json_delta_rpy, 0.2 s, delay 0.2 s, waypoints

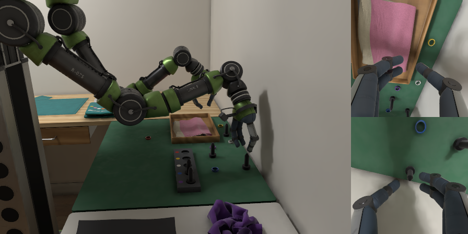R 726 -172 92, 8 0 -100, -34 94 -3, 35, tips 0 -26 145, 12 26 146, -12 26 146. L 640 192 127, 12 0 -99, 98 16 12, 23, tips 0 20 145, 12 -19 146, -12 -20 146. Base. Camera 465 -1064 509, 3 94 -33, 100 -4 -2

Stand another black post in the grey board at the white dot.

{"right": {"position": {"x": 4.0, "y": -0.2, "z": -6.0}, "rotation": {"roll": 0.1, "pitch": 0.2, "yaw": 0.8}, "thumb": {"thumb_x": 0.0, "thumb_y": -0.1, "thumb_z": 0.0}, "index": {"index_x": 0.0, "index_y": 0.1, "index_z": -0.1}, "middle": {"middle_x": 0.0, "middle_y": 0.1, "middle_z": -0.1}}, "left": {"position": {"x": 0.2, "y": 0.7, "z": 0.4}, "rotation": {"roll": 0.1, "pitch": -0.1, "yaw": -0.1}, "thumb": {"thumb_x": 0.0, "thumb_y": 0.8, "thumb_z": -0.3}, "index": {"index_x": 0.0, "index_y": 0.2, "index_z": 0.0}, "middle": {"middle_x": 0.0, "middle_y": -0.7, "middle_z": -0.1}}, "base": {"forward": -0.1, "left": 0.1, "turn_left": 0.0}}
